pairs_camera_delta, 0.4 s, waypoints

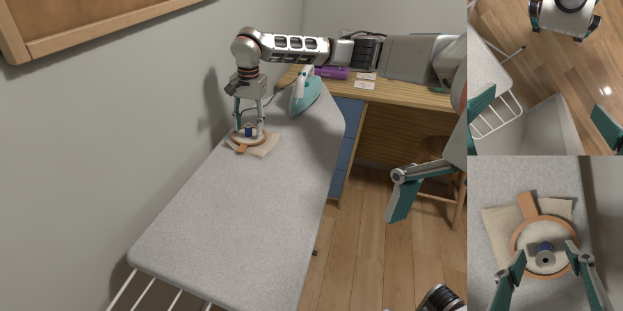R 49 -93 951, 3 80 60, -89 -25 37, 64. L 215 117 277, 4 80 60, 35 55 -75, 144. Camera 1422, -4 -80 -60

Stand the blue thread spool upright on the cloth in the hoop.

R: position x=+2 y=-42 z=-33
